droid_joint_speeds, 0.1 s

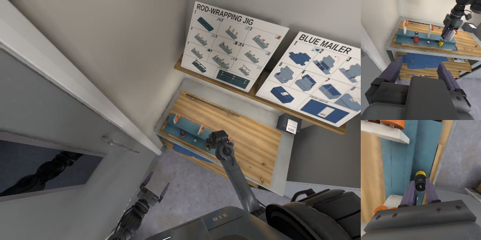R joints -22 0 0 109 6 -87 -73, 299 -251 107, 0 0 -100, -92 38 0, 26. L joints -52 31 -15 120 -16 4 -2, 201 104 201, 60 -68 -42, -75 -66 0, 94. Torso joints 650. Base. Camera 213 -17 957, 34 -11 -93, -31 -95 0

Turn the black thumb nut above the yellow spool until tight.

[0.17, 0.06, -0.53, -0.11, 2.48, 0.00, 0.10, 0.82, 0.01, 0.00, 0.00, 0.01, 0.00, -0.01, 0.01, 0.00, -0.002, 0.000, 0.000, 0.00]
